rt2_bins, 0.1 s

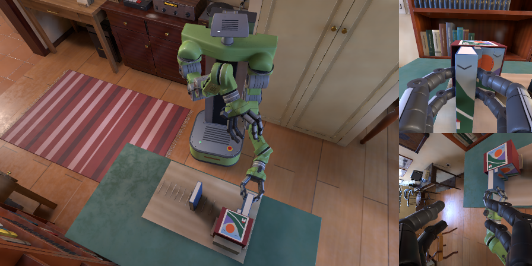R 603 183 433, 55 56 -63, -6 -72 -69, 64, tips 18 -40 147, 18 40 147, -18 40 147, -18 -40 147. L 732 258 121, 99 -14 -7, -14 -99 0, 23, tips 18 20 146, 18 -19 146, -18 -19 146, -18 20 146. Base. Camera 1097 122 1199, -51 -14 -85, -24 97 -1

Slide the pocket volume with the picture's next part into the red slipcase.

0 128 128 128 128 128 128 125 128 128 128 128 128 128 128 128 128 128 128 128 133 127 127 128 126 128 238 128 128 128 128 128 128 128 128 128 128 128 128 128 128 128
